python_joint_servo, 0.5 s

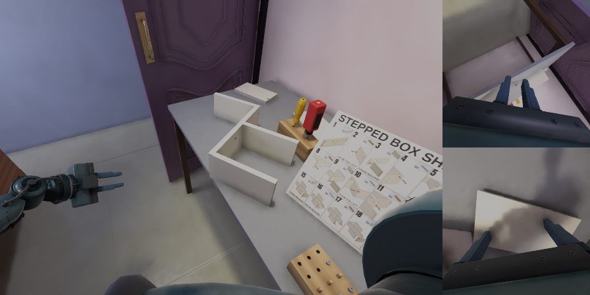R joints -4 99 -104 59 28 43 -62, -28 -750 35, 1 -2 -100, -78 -63 1, 110. L joints 53 35 -69 66 -63 38 64, 606 114 75, 37 -76 -54, 78 -7 63, 23. Torso joints 403. Base. Head -22 42. Camera 107 -31 577, 69 -28 -67, -37 -93 0
right.servo_j([-0.074, 1.727, -1.821, 1.027, 0.493, 0.749, -1.086])
right.gripper.move(0.110)
left.servo_j([0.929, 0.615, -1.203, 1.150, -1.106, 0.663, 1.117])
left.gripper.move(0.023)
torso.move(0.403)
base.move(0.000, 0.000, 0.000)
head.move(-0.382, 0.733)

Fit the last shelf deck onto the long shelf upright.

right.servo_j([-0.073, 1.679, -1.826, 0.979, 0.501, 0.749, -1.081])
left.servo_j([0.932, 0.615, -1.207, 1.154, -1.110, 0.661, 1.124])
